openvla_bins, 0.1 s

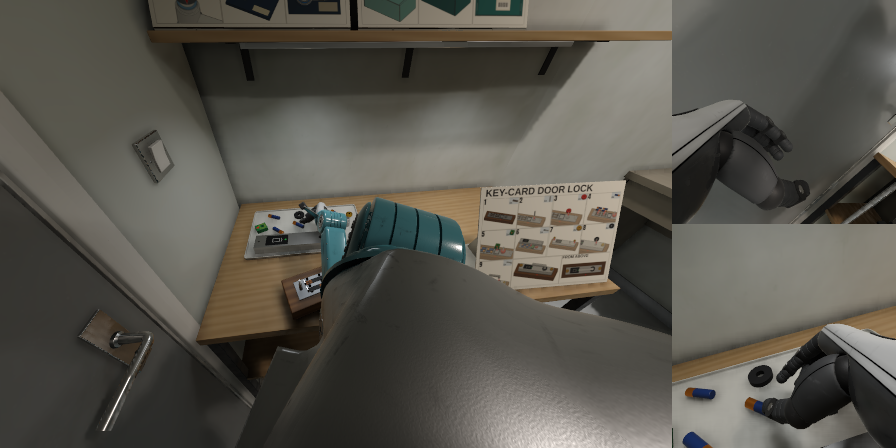R -114 -23 829, -71 27 66, 42 -59 69, 12, tips 15 27 124, 15 66 125, 7 43 74. L -121 675 143, -10 -50 86, 99 -6 8, 38, tips 15 -20 124, 21 -74 125, 4 -74 125. Base. Head -76 40. Camera 1396, 0 -76 -65

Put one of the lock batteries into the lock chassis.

124 131 132 128 132 132 33 128 128 128 128 128 128 128 128 128 128 128 128 128 128 128 103 128 128 128 128 128 128 128 128 128 128 128 128 128 128
